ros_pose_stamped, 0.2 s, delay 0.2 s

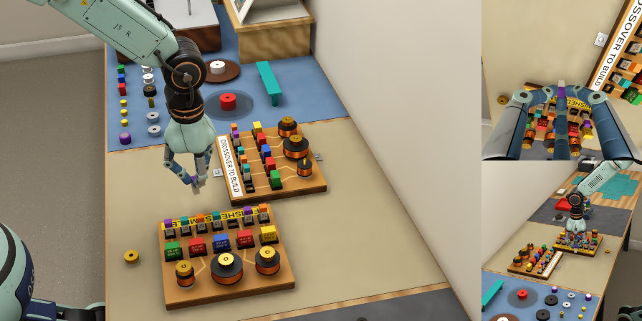R 393 22 81, -1 1 -100, 96 -28 -1, 8, tips 0 -14 146, 10 7 146, -9 5 146. Base. Camera 334 -836 809, 14 77 -63, 98 -21 -5
pose: {position: {x: 0.3934, y: 0.0222, z: 0.0808}, orientation: {x: -0.800, y: -0.601, z: 0.003, w: 0.006}}
gripper: {position: 0.0079}
thumb: {thumb_x: 0.0000, thumb_y: -0.0136, thumb_z: 0.1459}
index: {index_x: 0.0102, index_y: 0.0069, index_z: 0.1463}
middle: {middle_x: -0.0086, middle_y: 0.0048, middle_z: 0.1456}
base: {forward: 0.0000, left: 0.0000, turn_left: 0.000}

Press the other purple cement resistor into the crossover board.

pose: {position: {x: 0.4768, y: 0.0252, z: 0.0815}, orientation: {x: -0.862, y: -0.507, z: -0.001, w: 0.004}}
gripper: {position: 0.0000}
thumb: {thumb_x: 0.0000, thumb_y: 0.0014, thumb_z: 0.1374}
index: {index_x: -0.0076, index_y: -0.0068, index_z: 0.1333}
middle: {middle_x: 0.0081, middle_y: -0.0047, middle_z: 0.1339}
